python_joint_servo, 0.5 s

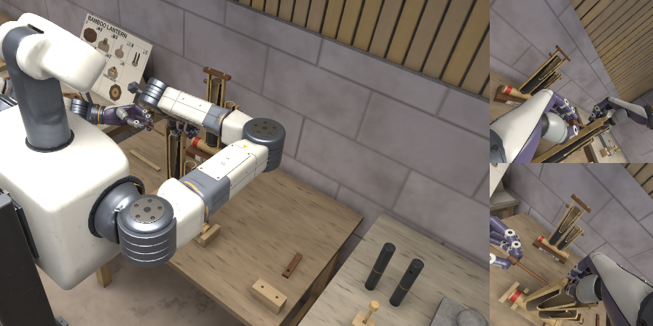R joints 90 3 -92 101 52 -91 94, 496 115 341, 1 0 -100, 100 5 1, 0, tips 14 41 124, 22 55 126, 3 55 125, -12 66 122, -28 68 109. L joints 37 80 -71 106 26 36 127, 475 241 332, -2 -100 -4, -100 2 1, 7, tips 14 -35 124, 21 -57 125, 4 -58 125, -12 -70 122, -28 -72 109. Torso joints 766. Base. Camera -249 -607 1133, 64 41 -65, 61 -79 10
right.servo_j([1.565, 0.060, -1.598, 1.755, 0.908, -1.593, 1.641])
right.gripper.move(0.000)
right.move_thumb(0.014, 0.041, 0.124)
right.move_index(0.022, 0.055, 0.126)
right.move_middle(0.003, 0.055, 0.125)
right.move_ring(-0.012, 0.066, 0.122)
right.move_little(-0.028, 0.068, 0.109)
left.servo_j([0.644, 1.391, -1.237, 1.843, 0.452, 0.627, 2.221])
left.gripper.move(0.007)
left.move_thumb(0.014, -0.035, 0.124)
left.move_index(0.021, -0.057, 0.125)
left.move_middle(0.004, -0.058, 0.125)
left.move_ring(-0.012, -0.070, 0.122)
left.move_little(-0.028, -0.072, 0.109)
torso.move(0.766)
base.move(0.000, 0.000, 0.000)

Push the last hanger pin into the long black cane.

right.servo_j([1.567, 0.057, -1.595, 1.757, 0.911, -1.599, 1.643])
right.move_thumb(0.014, 0.048, 0.122)
right.move_index(0.021, 0.051, 0.125)
right.move_middle(0.004, 0.052, 0.124)
right.move_ring(-0.013, 0.066, 0.122)
right.move_little(-0.027, 0.068, 0.109)
left.servo_j([0.638, 1.375, -1.229, 1.871, 0.469, 0.588, 2.195])
left.gripper.move(0.000)
left.move_thumb(0.014, -0.042, 0.122)
left.move_index(0.020, -0.054, 0.124)
left.move_middle(0.004, -0.054, 0.123)
